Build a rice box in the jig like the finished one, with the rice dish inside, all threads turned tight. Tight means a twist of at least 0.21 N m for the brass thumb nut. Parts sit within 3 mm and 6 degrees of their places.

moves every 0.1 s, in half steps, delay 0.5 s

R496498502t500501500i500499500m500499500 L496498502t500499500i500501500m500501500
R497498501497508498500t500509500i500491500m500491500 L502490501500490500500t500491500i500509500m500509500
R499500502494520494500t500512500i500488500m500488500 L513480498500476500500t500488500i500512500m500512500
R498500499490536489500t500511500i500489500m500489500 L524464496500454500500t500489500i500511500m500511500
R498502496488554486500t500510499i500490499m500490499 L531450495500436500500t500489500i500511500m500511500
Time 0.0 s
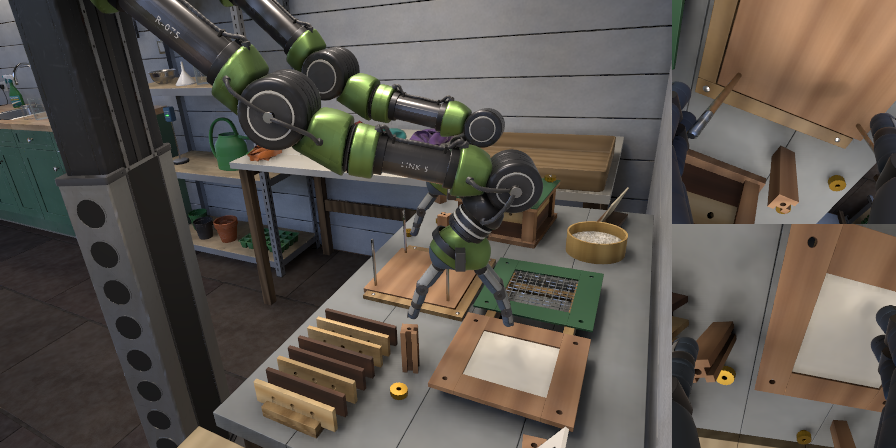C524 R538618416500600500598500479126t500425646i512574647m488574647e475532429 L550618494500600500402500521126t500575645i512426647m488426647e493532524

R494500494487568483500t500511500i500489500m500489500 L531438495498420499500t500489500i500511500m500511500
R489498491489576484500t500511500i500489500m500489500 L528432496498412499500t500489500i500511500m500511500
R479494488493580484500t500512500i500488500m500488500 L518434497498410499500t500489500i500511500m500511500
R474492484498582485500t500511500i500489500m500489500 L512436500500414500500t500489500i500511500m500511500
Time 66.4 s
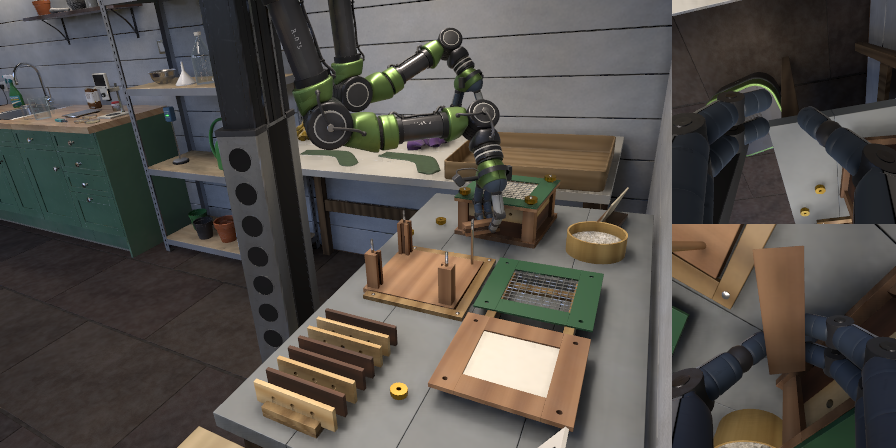C524 R577621508500600500487500599018t500483643i512519646m488518646e489557513 L595590629502600498566497425029t500524646i512478647m488478646e504559615

R497390512507452474500t500526487m500475489 L483472361464552483500
R496410514512442468500 L483472361462552486500
R498428515517432464500 L483472361462552489500
R500446516523428465500 L484472360461552491500
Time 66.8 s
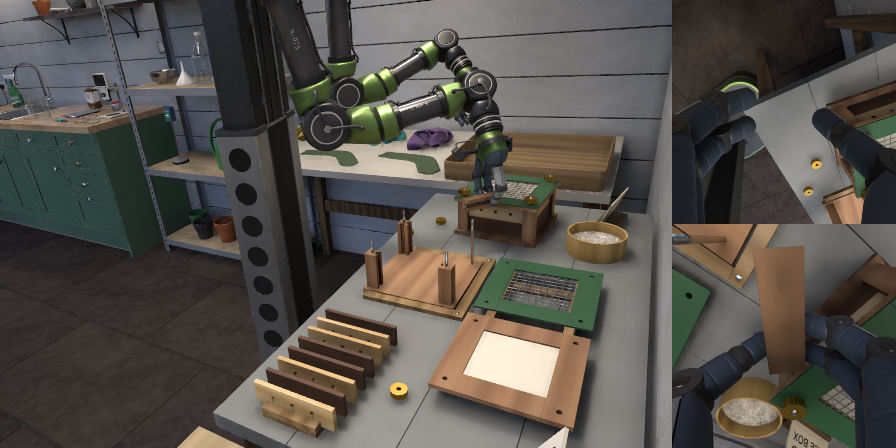C524 R577602508504600501479500598018t500483643i512519646m488518646e486557513 L593587610512598483544480413042t500530646i512471647m488471646e498558614

R500460516526426464500 L484472360462552493500
R500470516529430468500 L487472359460552497500
R501476514528436473500 L487472359460552501500
R503482511524450479500 L489472360460552504500
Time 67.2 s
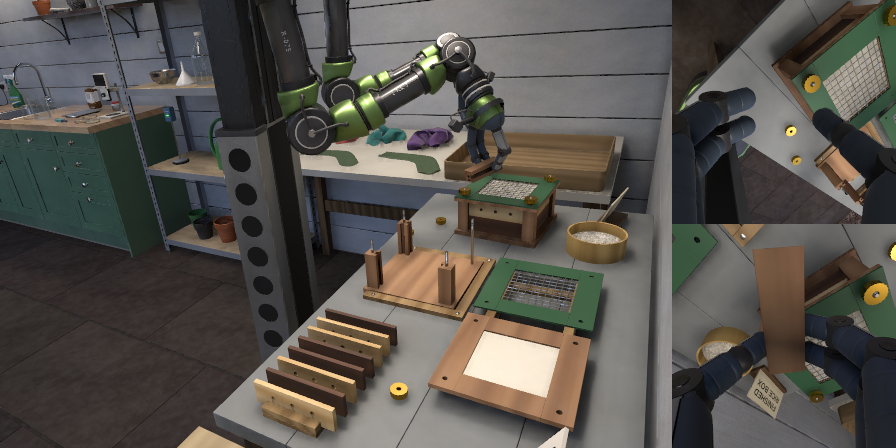C524 R577585511519598511449500586018t500483643i512518646m488518646e476559511 L590582586511591460514459410042t500530646i512471647m488471646e498558615

R502488508520462486500 L489472360461552507500
R500494504512478491500 L490474366463550508500
R498496503 L489476372466548510500
L490478393472538511500
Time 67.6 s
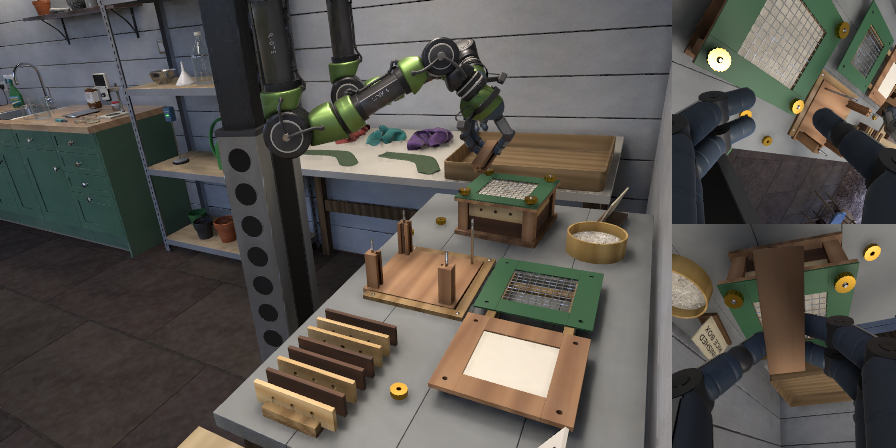C524 R578579514526590536419501558018t500483643i512518646m488518646e468559511 L587577561498580440487440421042t500530646i512471647m488471646e506559615

Rt500525488i500476489 L490482419479530508500
L493488454487518506500
L496494479
hold
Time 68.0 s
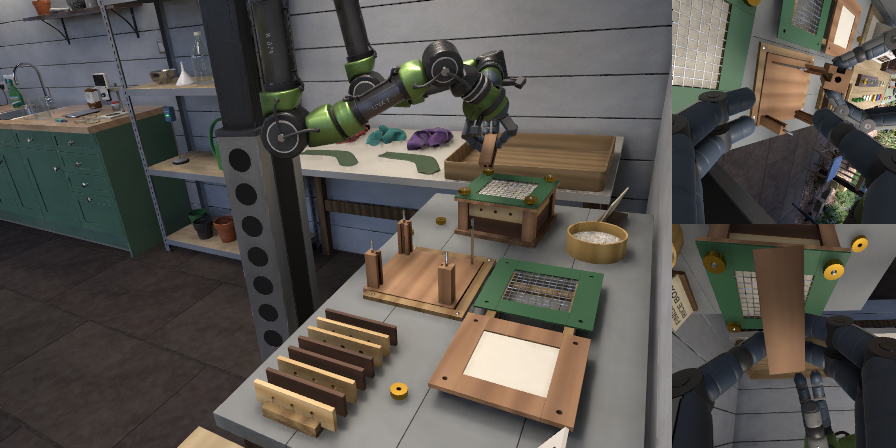C524 R578578515525584548410502544018t500483643i512518646m488518646e468559511 L585573538475565428469424443042t500530646i512471647m488471646e521557611

hold
hold
hold
L493508489500498500500
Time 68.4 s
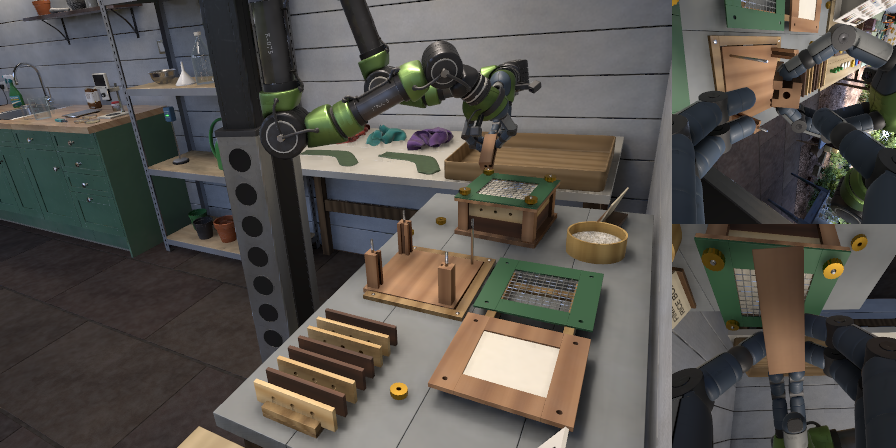C524 R578578515525584548410502544018t500483644i512518645m488518646e467559511 L584570527463557427466418454042t500530646i512471647m488471646e529555607

L486518477
L479526469
L478526466499498502500
L480524467
L484520472
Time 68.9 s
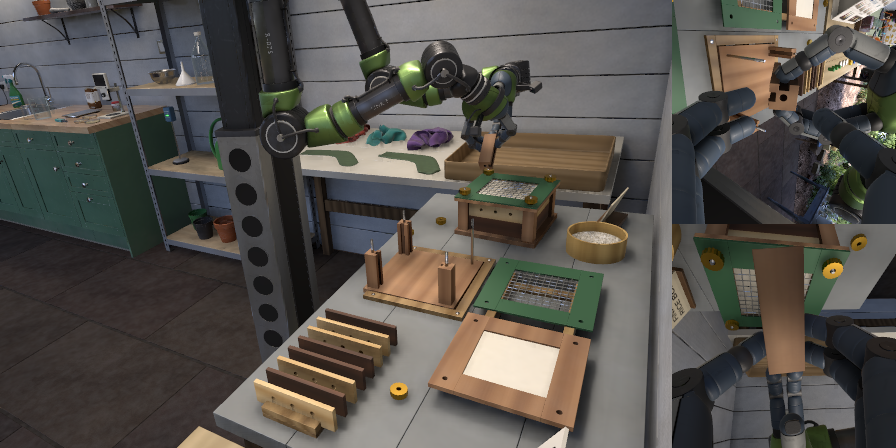C524 R578578515525584548410502544018t500483643i512518645m488518646e467559511 L584570527462556426466418455042t500530646i512471647m488471646e530555606

L490514482
hold
hold
hold
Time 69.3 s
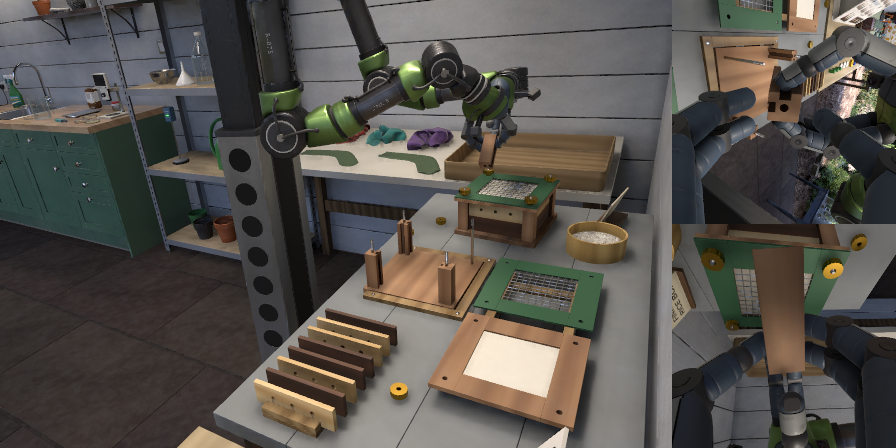C524 R578578515525584548410502544018t500483644i512518645m488518646e467559511 L581575522462556426467417455042t500530646i512471647m488471646e528555605

Lt500496500i500504500m500504500
Lt500488500i500512500m500512500
Lt500488500
L497498501t500492498i500506499m500506499
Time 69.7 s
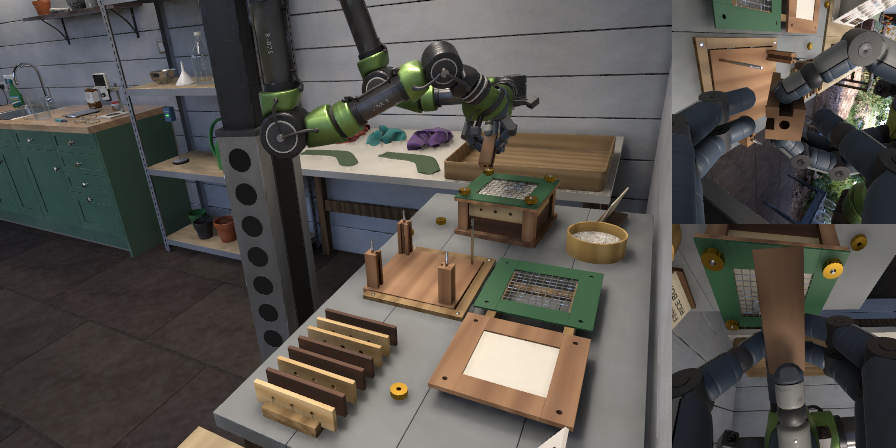C524 R578578515525584548410502544018t500483644i512518645m488518646e467559511 L580577519463555426467417455042t500530646i512471647m488471646e528555605

Lt500499500i500502500m500502500
Lt500490497i500507498m500507498
Lt500480492i500515495m500515495
Lt500471485i500523490m500523490
hold
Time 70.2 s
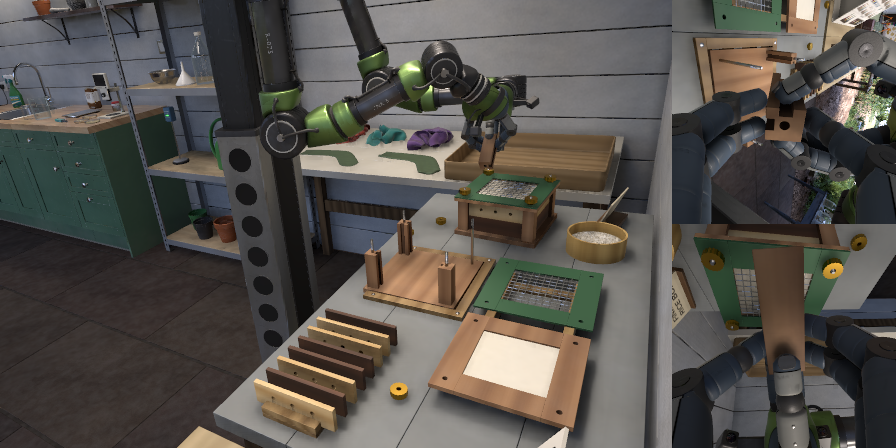C524 R578578515525584548410502544018t500483644i512518645m488518646e467559511 L580577519463555426467417455024t500521646i512480647m488480647e528555605

Lt500474487i500522491m500522491
Lt500475488
hold
hold
Rt500513495i500487495m500487495
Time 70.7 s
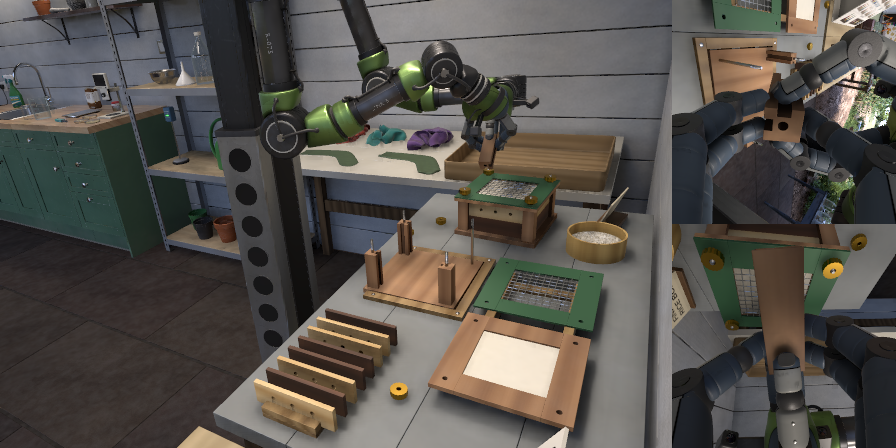C524 R578578515525584548410502544018t500483644i512518645m488518646e467559511 L580577519463555426467417455020t500518644i512481646m488481646e528555605

Rt500499500i500499500m500499500
Rt500499500i500501500m500501500
Rt500498500i500503500m500503500
Rt500497500i500503500m500503500
Rt500492500i500508500m500509500
Rt500488501i500509501m500510500
Rt500491501
Lt500476489
Ri500502500
R496488495
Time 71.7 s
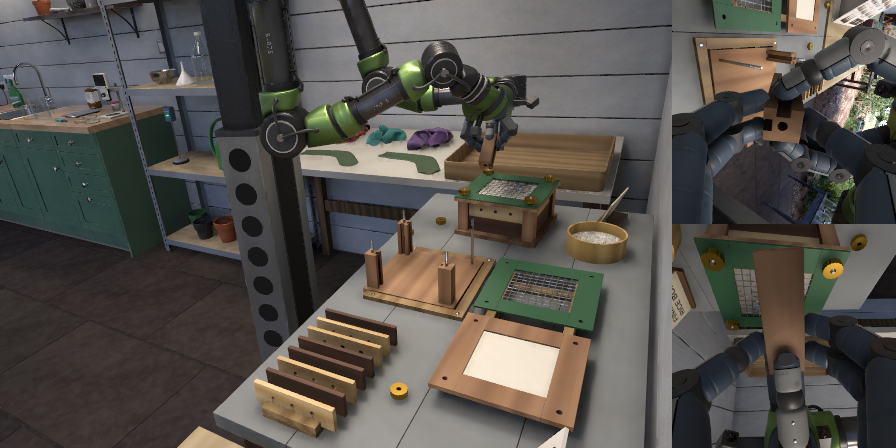C524 R578578515525584548410502544026t500479644i512522646m488521646e467559511 L580577519463555426467417455020t500518644i512481646m488481646e528555605

R490472485
R487454476
R483446471
R483446471
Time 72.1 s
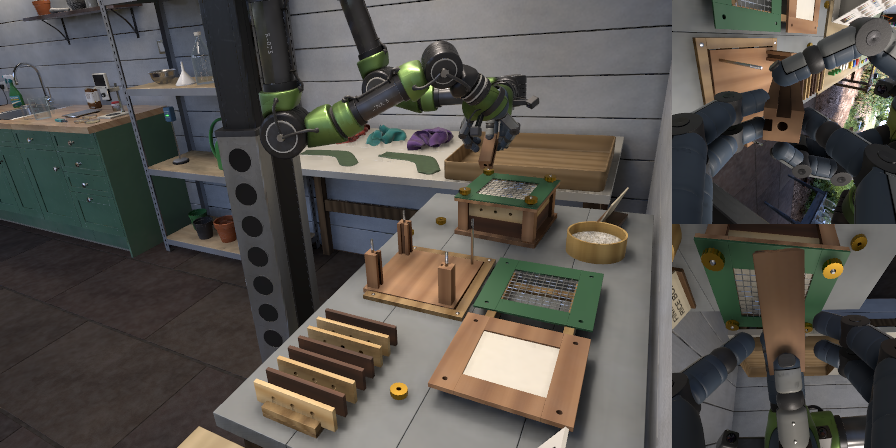C524 R578578515525584548410502544044t500469645i512530647m488530646e467559511 L580577519463555426467417455020t500518644i512481646m488481646e528555605

R485452475
R488464481
hold
hold
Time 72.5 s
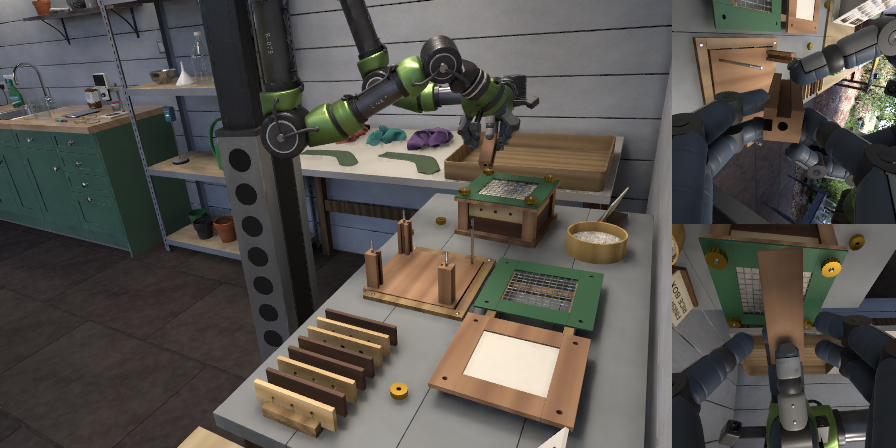C524 R577573513525584548410502544045t500469645i512531646m488531646e469559511 L580577519463555426467417455020t500518644i512481646m488481646e528555605

hold
hold
R486504485496510502500 L509506496500500484500
R472510465492522505500 L525514489502500469500
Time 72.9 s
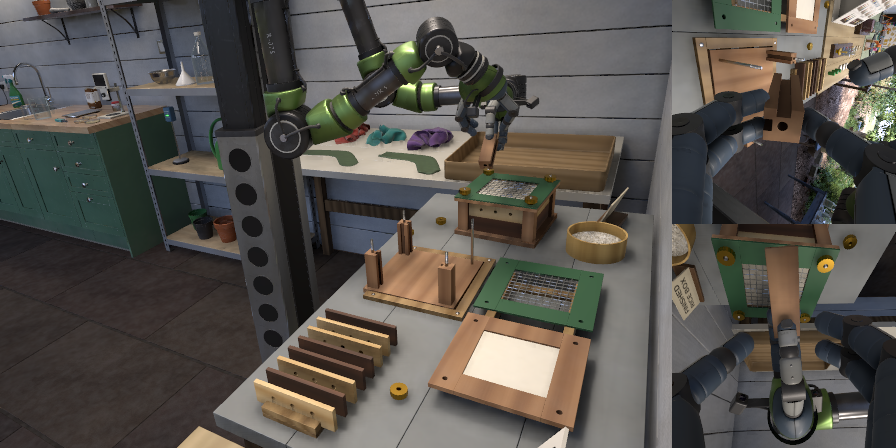C524 R575565508525584548410502544045t500469645i512531646m488531646e471559511 L580577519463555426467417455020t500518644i512481646m488481646e528555605

R454516437487538511500 L544524485503504448500
R442522418483550513500 L560530482505506433500
R432528403481560516500 L570530481507510423500
R427530393480566521500 L575526480507514418500
R425530389481570524500 L576522483507518415500
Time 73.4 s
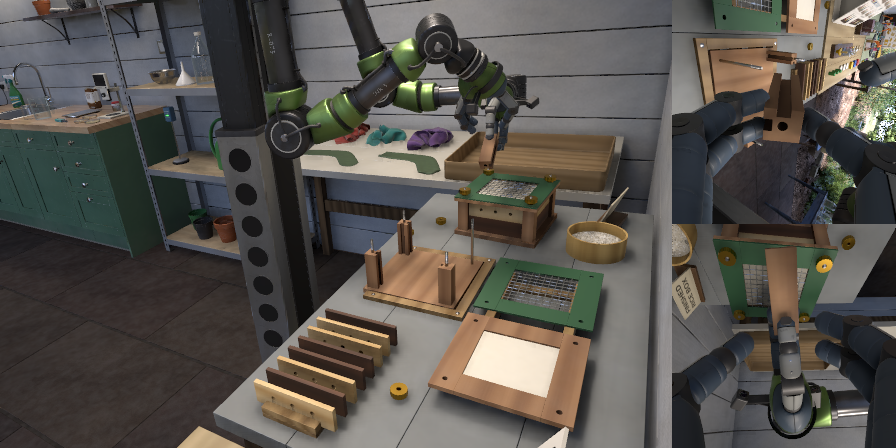C524 R574565507526585546411502546045t500469645i512531646m488531646e469559511 L581578518465557426464419455020t500518644i512481646m488481646e529555604

R426532387483572525500 L575516484507524415500
R426532387483570527500 L572512485508528416500
R426532387487570529500 L568506488511532420500
R427532386491570530500 L564502487513536421500
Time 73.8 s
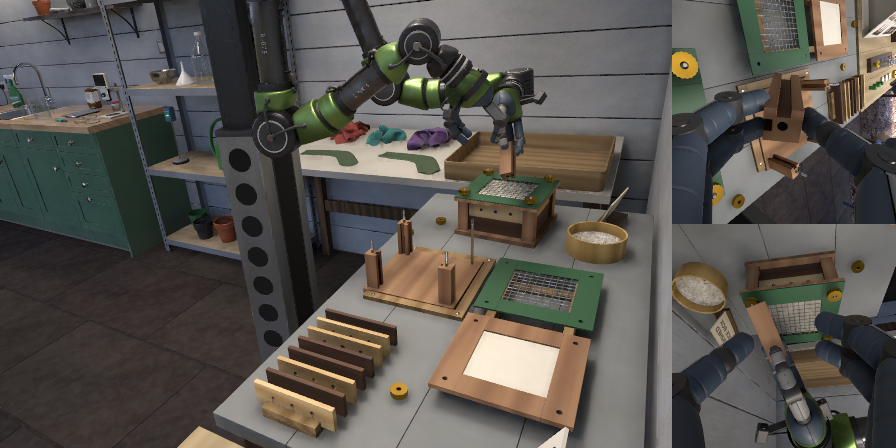C524 R564570492530590530428501570045t500469645i512531646m488531646e461558514 L592583515487569428434440455020t500518644i512481646m488481646e534553601

R427532386494570529500 L557500490513542424500
R429532389497568528500 L551498489514546427500
R434528397500564528500 L547498491516550430500
R447522414500552523500 L542496493520552432500
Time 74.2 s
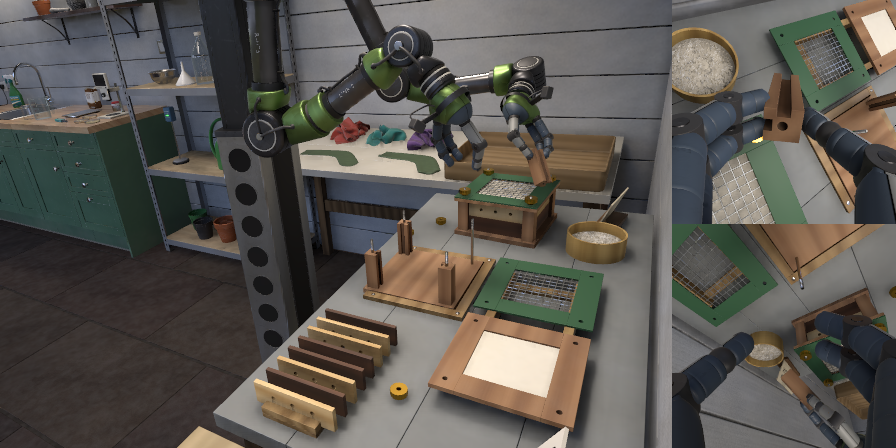C524 R551575473525596510462500593045t500469645i512531646m488531646e460558515 L605586512512571431408481465020t500518644i512481646m488481646e539550597

R459516436500540519500 L537496497520556435500
R474510461500524512500 L532494498523558439500t500477490
L527496502527562444500
L522496506529564448500
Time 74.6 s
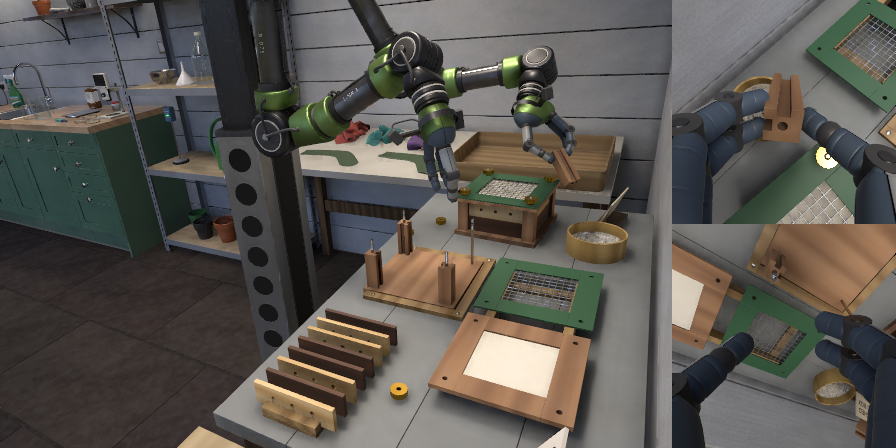C524 R539581453510599501501499600045t500469645i512531646m488531646e467559513 L616587510526568431404526489020t500518644i512481646m488481646e543547593

L519498511532566451500
L517498515535566458500
L514498520537568462500
L512496526541568467500
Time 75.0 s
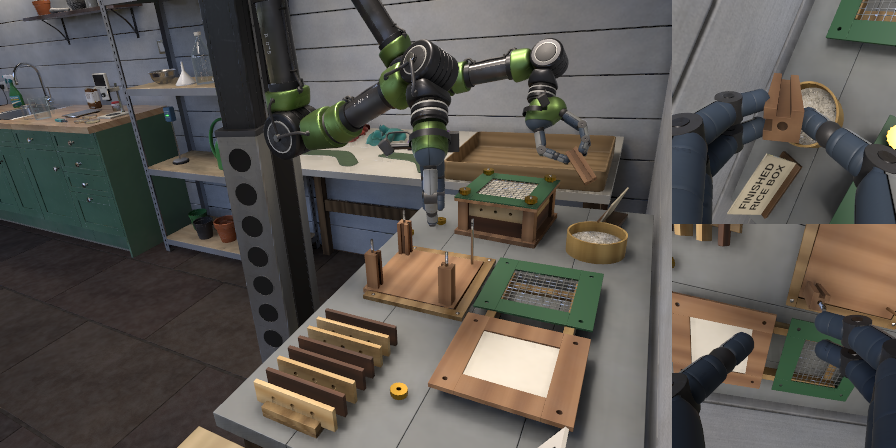C524 R532584443501600500523500597045t500469645i512531646m488531646e472559509 L623586509529565430423559523020t500518644i512481646m488481646e547544589

L511496532545568469500
L512492538547568472500
L513488545550568479500
L513482552554568484500
